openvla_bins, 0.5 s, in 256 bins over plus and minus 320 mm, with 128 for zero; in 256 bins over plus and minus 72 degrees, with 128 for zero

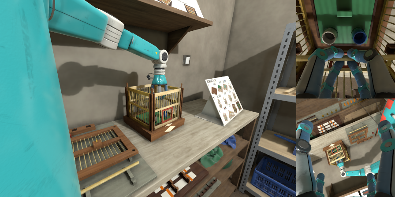R 355 -51 -110, -48 62 62, -71 -69 14, 126, tips 0 -73 123, 72 0 123, 0 72 123, -72 0 123. L 62 -6 653, 2 96 28, 8 -28 96, 13, tips 0 13 123, 14 0 122, 0 -13 123, -13 0 123. Base. Head 55 16. Camera 355, 0 -96 -28

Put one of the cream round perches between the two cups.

128 128 128 128 128 128 255 128 128 128 128 128 128 128 128 128 128 128 128 128 137 131 128 128 128 0 128 128 128 128 128 128 128 128 128 128 128 128 128 128 128 128 128
